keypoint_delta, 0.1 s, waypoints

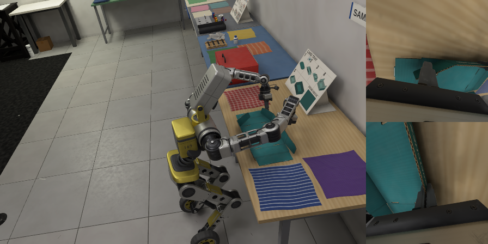R 426 1170 1365, -26 97 -3, 96 26 11, 2. L 390 1158 1580, 4 95 -31, 10 -31 -94, 0. Base. Camera 2006, -9 59 80, 99 15 0

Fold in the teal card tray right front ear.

R501502500503501500494499499 L471497476498499495497502503 B500500500
